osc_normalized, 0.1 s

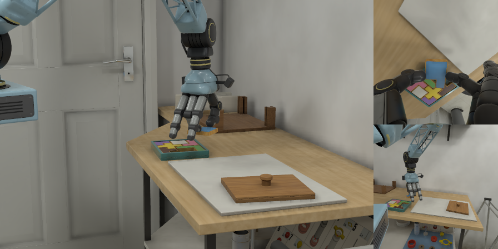R 652 -173 91, 5 -2 -100, -93 -38 -4, 42, tips 0 -33 158, 30 114 166, 0 32 160, -30 115 165. Camera -337 -1555 438, 55 81 -19, 83 -56 -1

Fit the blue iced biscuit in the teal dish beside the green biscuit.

[-0.024, 0.029, -0.009, -0.007, 0.010, 0.161, 0.65, 0.000, 0.000, 0.000, 0.000, 0.000, 0.000, 0.000, 0.000, 0.000, 0.000, 0.000, 0.000]
